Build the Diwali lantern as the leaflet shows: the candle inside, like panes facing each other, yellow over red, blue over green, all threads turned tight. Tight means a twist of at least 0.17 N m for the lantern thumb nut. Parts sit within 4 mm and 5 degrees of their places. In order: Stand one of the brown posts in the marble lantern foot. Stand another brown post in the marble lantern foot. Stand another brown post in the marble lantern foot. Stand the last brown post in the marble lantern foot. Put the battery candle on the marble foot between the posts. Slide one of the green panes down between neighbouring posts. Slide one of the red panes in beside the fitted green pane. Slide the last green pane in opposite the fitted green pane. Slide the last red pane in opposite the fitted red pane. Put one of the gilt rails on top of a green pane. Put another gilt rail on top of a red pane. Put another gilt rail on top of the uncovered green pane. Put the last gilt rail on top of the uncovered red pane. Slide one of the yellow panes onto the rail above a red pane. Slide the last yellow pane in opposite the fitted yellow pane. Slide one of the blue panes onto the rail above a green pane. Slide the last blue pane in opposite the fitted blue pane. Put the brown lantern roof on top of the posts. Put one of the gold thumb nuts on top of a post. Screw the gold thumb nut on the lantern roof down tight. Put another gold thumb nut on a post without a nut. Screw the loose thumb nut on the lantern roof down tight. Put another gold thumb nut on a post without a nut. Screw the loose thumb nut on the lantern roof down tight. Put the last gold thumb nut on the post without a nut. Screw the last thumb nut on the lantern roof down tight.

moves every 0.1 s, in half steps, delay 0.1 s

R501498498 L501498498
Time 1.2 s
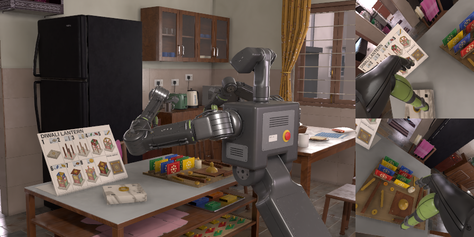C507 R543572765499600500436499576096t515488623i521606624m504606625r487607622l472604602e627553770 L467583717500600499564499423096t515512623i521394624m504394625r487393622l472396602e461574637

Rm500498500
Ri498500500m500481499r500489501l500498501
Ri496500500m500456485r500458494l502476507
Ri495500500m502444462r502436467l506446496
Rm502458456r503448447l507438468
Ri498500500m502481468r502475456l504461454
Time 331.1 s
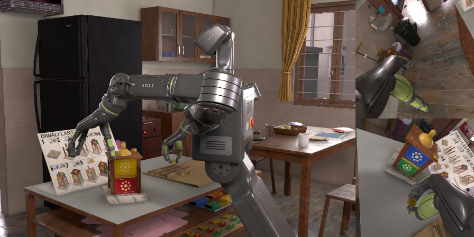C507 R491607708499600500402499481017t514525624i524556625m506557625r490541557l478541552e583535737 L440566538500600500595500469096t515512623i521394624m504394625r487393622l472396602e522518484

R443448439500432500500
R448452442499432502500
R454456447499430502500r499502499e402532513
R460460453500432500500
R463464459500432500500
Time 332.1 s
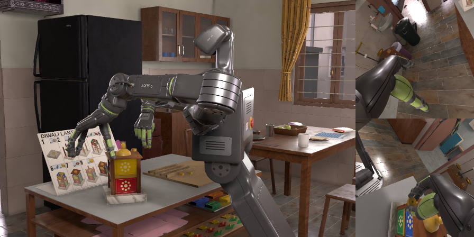C507 R466585682499600499491499400017t514525624i524555626m506557625r490543556l478542551e531552739 L440566538500600500595500469096t515512623i521394624m504394625r487393622l472396602e523518484

R466486493500432500500e409482462
R469492495502436501500
R478510496502452501500
R487524498500470500500
R497520500500486500500
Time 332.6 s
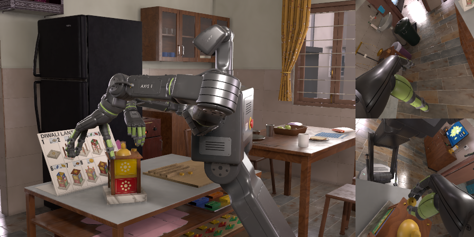C507 R457584679500600499547499412017t514525624i524555626m506557625r490543556l478542551e509550729 L439566538500600500595500469096t515512623i521394624m504394625r487393622l472396602e522518484

hold
hold
hold
hold
hold
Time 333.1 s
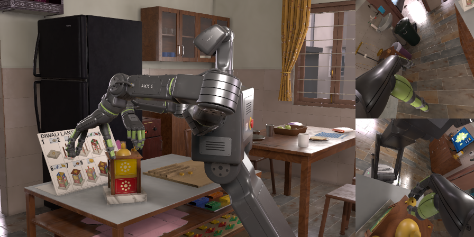C507 R457586679500600499553499415017t514525624i524555626m506557625r490543556l478542551e507552728 L440566538500600500595500469096t515512623i521394624m504394625r487393622l472396602e523518484

hold
R504498501
hold
R504498501
hold
hold
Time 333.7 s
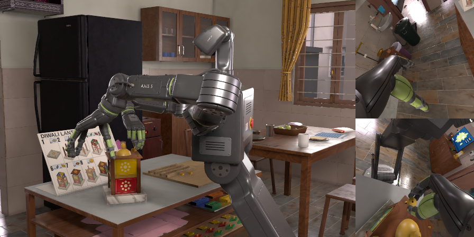C507 R457586679500600499552499415017t514525624i524555626m506557625r490543556l478542551e507552728 L439566538500600500595500469096t515512623i521394624m504394625r487393622l472396602e523518484

R504500501
R506504499
R506508499
R503508500
R503508500
R504508498
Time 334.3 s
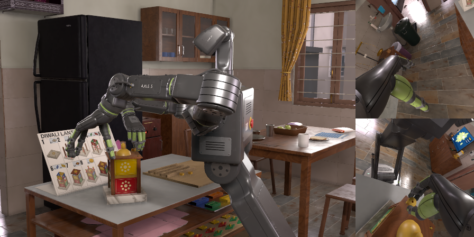C507 R457588679500600499552499415017t514525624i524555626m506557625r490543556l478542551e508552728 L439566538500600500595500469096t515512623i521394624m504394625r487393622l472396602e523518484

R506510499
R506510499
R506508499
R504508501
R504508501
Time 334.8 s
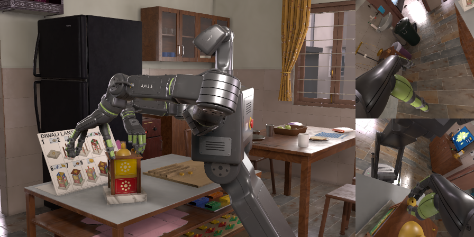C507 R458591678500600499552499415017t514525624i524555626m506557625r490543556l478542551e508554728 L439566538500600500595500469096t515512623i521394624m504394625r487393622l472396602e522518484

R503508500
R503510500
R502510501t501513497i498493497m500495498
R503506502
R503498502
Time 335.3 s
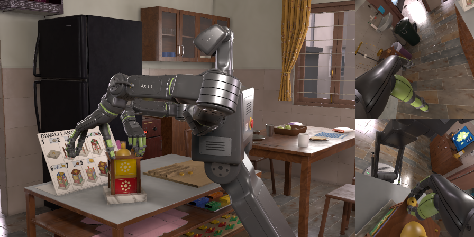C507 R458594678500600499552499415016t514525624i524555625m506557625r490543556l478542551e508555728 L439566538500600500595500469096t515512623i521394624m504394625r487393622l472396602e522518484

hold
R502498501
hold
hold
hold
R499500504502516501500
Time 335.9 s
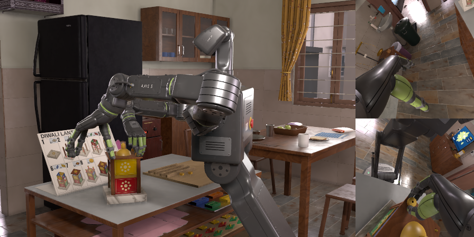C507 R458593678500600499552499415017t514525624i524555625m506557625r490543556l478542551e508555728 L439566538500600500595500469096t515512623i521394624m504394625r487393622l472396602e522518484

R495500506502538501500t501512498m500496499
R498500506502562501500t502511498i499494498
R501500506500584503500t503510498m500496498
R504500505499600502500t503508498i499495498m500497498e586494542
R505500504499608502500t503506499i498496499m500497499r500500501l501499501
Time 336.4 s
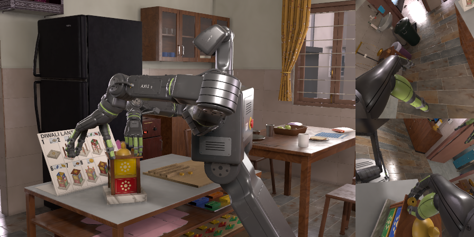C507 R457593679499600500502500400017t513525624i524555625m506558625r490543556l478542551e518556733 L439566538500600500595500469096t515512623i521394624m504394625r487393622l472396602e523518484

R503500502499604502500m500498499r500499502l501499502
R503500502497596500500t503509498i498494498m500495498
R503500502498592499500
R504500501500588500500
R503500500502588501500t503510498r500501499l500500499
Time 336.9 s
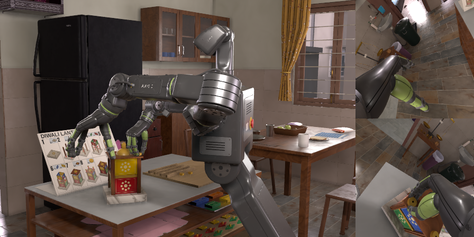C507 R457593680500600500421500438017t513525624i524555626m506558625r490542558l479541553e535552740 L440566538500600500595500469096t515512623i521394624m504394625r487393622l472396602e523518484

R503500500500590500500t503511498m500495498
R503500500500594500500t503512498i499494498r500501498l500501499
R503500500500600500500
R503500500502608501500t503511498
R503500500501612498500t503509498m500496498e393522450
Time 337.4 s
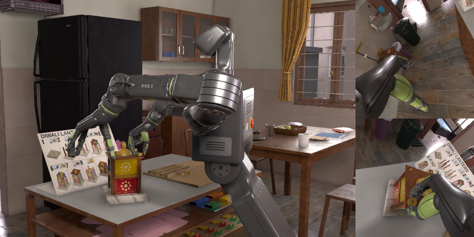C507 R457594680499600499402499522016t513525624i524555626m506558625r490543556l478542551e529555738 L440566538500600500595500469096t515512623i521394624m504394625r487393622l472396602e522518484

R502500497501614498500t503508498i498495498e383486443
R504500495501610498500t504506499m500497499r500499501l501499501e391436446
R504500495502604497500r500499502e404396445
R504500498502604497500t504509498i499493497m499493497e421390443 Le500500500
R504498501502608497500t503512498i499492498m499492497r500501500e436414439
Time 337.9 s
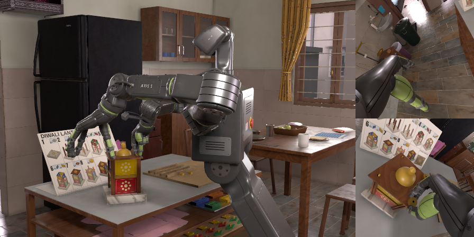C507 R457594679498600498467501594017t514525624i523556625m507559626r490542557l479541552e502545725 L439566538500600500595500469096t515512623i521394624m504394625r487393622l472396602e522518484

R504498501501600498500t503513497i498492497m499492497r500501499l500501499e456430448
R503498500501568498500t503514497m500492497r500501498e473454463
R503498500500538497500t503512497i498493497m500494498e485474477
R503500500498524499500t502510498i499494498m500495498e493470485
R504500498498520499500t502509498e491444471
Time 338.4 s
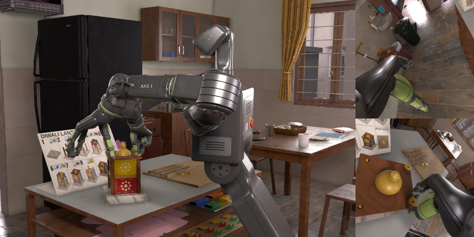C507 R457594679499600500531501595016t515526624i524555625m506558625r490543556l478542551e492529714 L439566538500600500595500469096t515512623i521394624m504394625r487393622l472396602e522518484

R505502494500518497500i499495498e489398443
R503500500500520497500t501508498m500496498e494372416
R502498504500524500500m500495498e500408431
R502498504499524502500t501509498i498494498m500494498e500452453
R502498501499522502500t502512497i498493497m500493497e497468460
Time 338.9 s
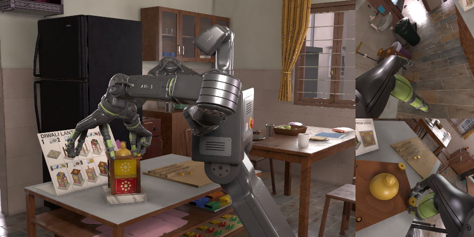C507 R458594678499600500550500587017t515525624i524556625m506559625r490543556l478542551e491506700 L439566538500600500595500469096t515512623i521394624m504394625r487393622l472396602e522518484

R500498503500520500500t502514497i498492497m499492497e497472460
R502498501500514500500e497482470
hold
R503498500500502500500
Rt501513497
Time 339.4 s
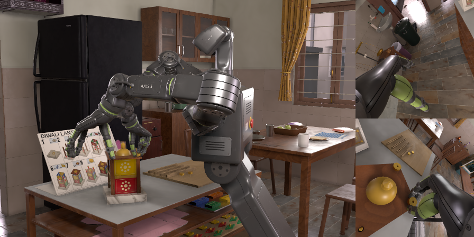C507 R458594678499600500560501580016t515526624i524555625m506558625r490543556l478542551e491500692 L439566538500600500595500469096t515512623i521394624m504394625r487393622l472396602e522518483

Rt501511498i498494498m500494497
R502498501500494500500t501505499i499497499m500497499
R502498501500482500500t501500500i500501500m500501500e504508515
R504500501498458499500t500498500i500502500m500502500e507522542
R504500501498430499500t500496500i500504500m500504500e513528557
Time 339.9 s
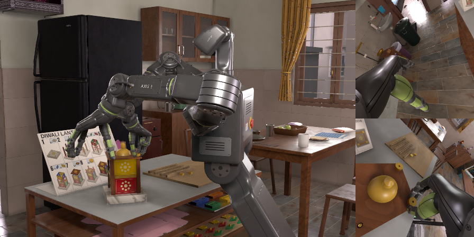C507 R457594678499600500552500585018t516525625i524557626m506559626r490543556l478542551e491501693 L439566538500600500595500469096t515512623i521394624m504394625r487393622l472396602e522519484

R503500502499406502500t499493500i501513500m500512500r500498502l500499502
R503500502499390502500i500514499m500510500r500498504l501498503e533518563
R503498500499384502500t500501500i500513499r500498507l501498506e545528582
R502500501499382502500t500504500i499503500l500499504e559526585
R502498501499382502500t500505500m501500500e578530591
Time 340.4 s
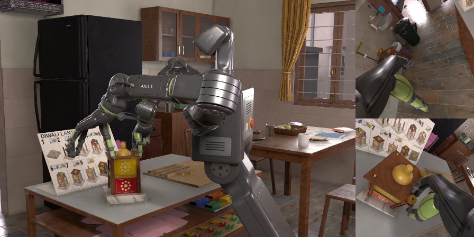C507 R458594678500600499460501592037t515520625i524573625m506570625r490541561l479540556e498507711 L439566538500600500595500469096t515512623i521394624m504394625r487393622l472396602e523518484

R503498502499384502500i500496501r500500502l500500502e594548598
R503498502500388503500i500498500r500500502
R502500504500392503500r500500502
R500498503499402502500l500500501
R500498503499420502500l500500501e561504525
